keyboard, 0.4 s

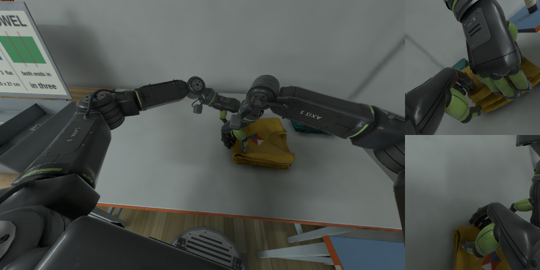R 121 391 302, 29 92 -25, -68 38 62, 44, tips 15 16 125, 20 74 125, 4 75 125, -13 74 122, -28 76 110. L 138 384 418, 38 92 -6, -92 38 13, 40, tips 15 -19 124, 21 -74 125, 4 -73 125, -13 -71 122, -29 -72 110. Base. Camera 459, 0 73 68, 100 0 0

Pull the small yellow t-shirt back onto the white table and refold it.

R> r1 thumb 0 3 0 ring 1 1 -1 little 0 1 0 L> r1 thumb 0 -1 0 ring 0 -2 0 little 1 -2 0
